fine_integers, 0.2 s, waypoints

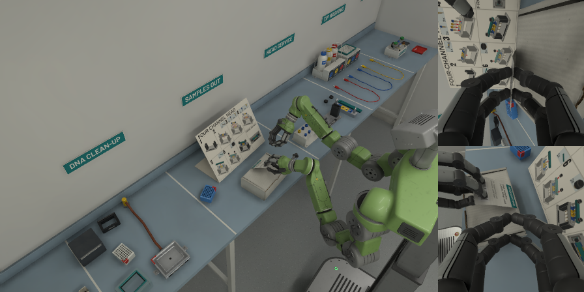R 670 -116 173, 17 65 -74, 98 -22 3, 0, tips 18 -5 146, 18 8 146, -18 5 146, -18 -8 146. L 627 -4 140, 86 0 -51, -51 0 -86, 0, tips 19 7 146, 18 -5 146, -18 -6 146, -18 6 146. Base. Camera 41 995 1429, 48 -52 -71, -76 -65 -5
67017,-11579,17317,-20082,-16272,-8028,0,1827,-542,14594,1842,757,14625,-1842,472,14594,-1842,-829,14604,62652,-421,14025,-15938,15847,-9055,0,1859,715,14583,1842,-544,14559,-1842,-627,14565,-1842,583,14583,0,0,0

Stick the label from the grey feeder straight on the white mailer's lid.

67919,-7621,16077,-19420,-17432,-7432,0,1827,-442,14494,1842,557,14525,-1842,272,14494,-1842,-629,14504,61466,-389,12712,-16107,16040,-8848,0,1859,598,14574,1842,-444,14559,-1842,-327,14465,-1842,183,14483,-1,3,0
